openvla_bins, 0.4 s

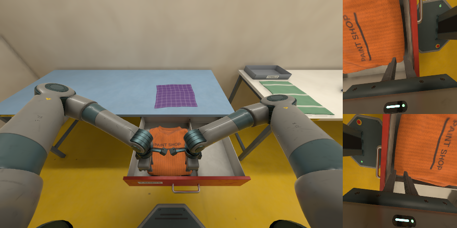R 89 284 620, 0 70 71, 0 -71 70, 26. L -113 285 619, 0 71 71, 0 71 -71, 26. Base. Head 0 45. Camera 1423, 0 -71 -71

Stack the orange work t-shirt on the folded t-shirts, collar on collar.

131 81 110 128 128 128 52 126 81 110 128 127 129 52 128 128 128 128 128
